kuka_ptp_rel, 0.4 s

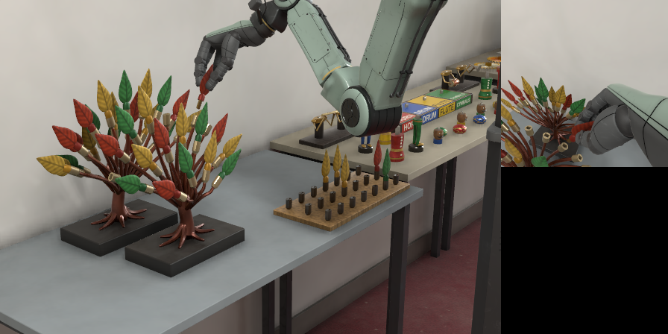R joints 32 16 112 37 -92 4, 614 -133 349, 16 49 -85, 97 -22 5, 1, tips 19 46 148, 31 66 150, 8 67 150, -14 52 68. Torso joints 751. Camera -335 1429 780, 45 -83 -33, -88 -47 -1

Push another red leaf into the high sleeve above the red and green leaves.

PTP_REL {A1 -0.27, A2 -0.51, A3 0.17, A4 -0.38, A5 0.32, A6 -0.54}
GRIP(0.0)
